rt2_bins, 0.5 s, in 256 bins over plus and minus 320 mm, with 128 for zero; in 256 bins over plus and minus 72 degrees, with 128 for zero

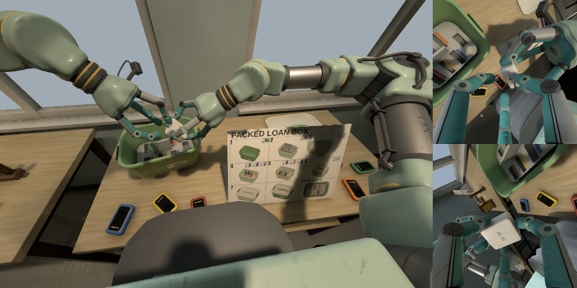R 425 47 1096, 0 82 -57, -87 -28 -41, 49, tips 0 -36 146, 24 14 146, -30 17 146. L 425 94 1125, 0 -57 -82, 0 -82 57, 39, tips 0 28 147, 24 -14 147, -24 -14 147. Base. Head -9 49. Camera 105 -12 1393, 65 -10 -76, -15 -99 0

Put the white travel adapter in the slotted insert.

0 128 128 128 128 128 128 193 128 128 128 128 128 128 128 128 128 128 128 128 128 128 128 183 128 128 128 128 128 128 128 128 128 129 128 126 128 128
